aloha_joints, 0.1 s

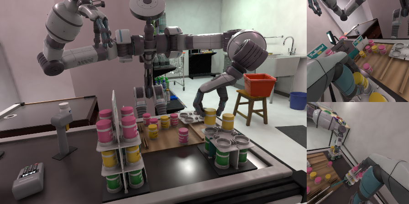R joints 93 62 -27 121 -96 99 -155, 600 -302 487, 0 0 -100, 91 41 0, 119, tips 21 -14 152, 30 130 154, 6 130 155. L joints 115 28 -96 62 130 -81 -89, 819 102 190, -1 -1 -100, 45 89 -2, 38, tips 22 -28 153, 30 -88 155, 5 -86 155. Torso joints 452. Camera 1427 -241 469, -93 17 -31, 20 98 -7
[2.001, 0.496, -1.676, 1.075, 2.275, -1.422, -1.552, 0.32, 0.022, -0.028, 0.153, 0.030, -0.088, 0.155, 0.005, -0.086, 0.155, 1.630, 1.079, -0.478, 2.105, -1.672, 1.732, -2.707, 1.00, 0.021, -0.014, 0.152, 0.030, 0.130, 0.154, 0.006, 0.130, 0.155, 0.452]

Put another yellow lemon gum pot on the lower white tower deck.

[1.994, 0.488, -1.679, 1.062, 2.257, -1.422, -1.567, 0.20, 0.022, -0.039, 0.151, 0.030, -0.080, 0.154, 0.005, -0.081, 0.154, 1.630, 1.081, -0.476, 2.106, -1.670, 1.732, -2.706, 1.00, 0.021, -0.014, 0.152, 0.030, 0.130, 0.154, 0.006, 0.130, 0.155, 0.452]
